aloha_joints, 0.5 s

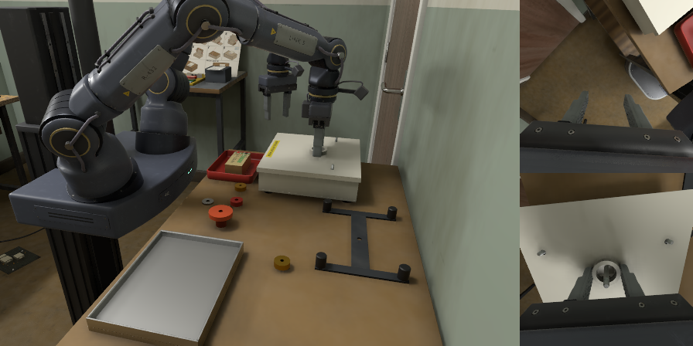R joints -23 56 15 66 -30 73 46, 529 49 933, 0 0 -100, -1 -100 0, 43. L joints 1 11 -6 114 -23 55 -39, 381 289 941, 0 0 -100, -72 -70 0, 56. Torso joints 480. Base. Camera 572 -795 1254, -20 88 -43, 97 22 1
[0.009, 0.190, -0.113, 1.982, -0.400, 0.966, -0.687, 0.51, -0.404, 0.971, 0.253, 1.158, -0.526, 1.273, 0.798, 0.39, 0.480, 0.000, 0.000, 0.000]

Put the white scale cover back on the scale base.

[0.009, 0.191, -0.113, 1.981, -0.400, 0.966, -0.687, 0.51, -0.401, 0.977, 0.250, 1.167, -0.527, 1.261, 0.800, 0.50, 0.480, 0.000, 0.000, 0.000]
